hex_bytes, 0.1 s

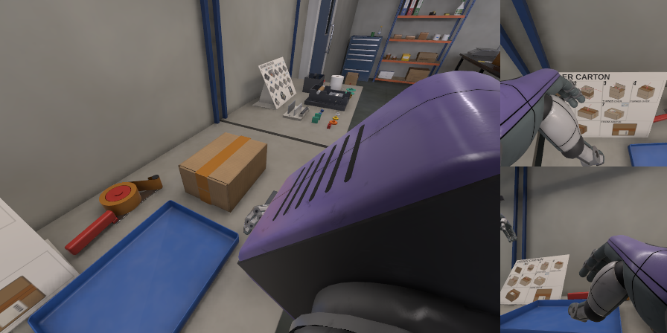R 14 378 239, -86 39 -34, -51 -72 47, 44, tips 15 17 124, 21 76 125, 4 76 125, -12 77 122. L -523 125 -32, 33 86 39, 94 -25 -24, 79, tips 15 0 124, 21 -94 125, 4 -94 125, -12 -94 122. Base. Head -60 37. Camera 510, 0 60 80, 100 0 0

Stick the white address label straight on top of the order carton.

75C7597047B86FC7F98A28008008008008008008008008008008008008008008008008008002BF800800800800800800800800800800800800800800800800800
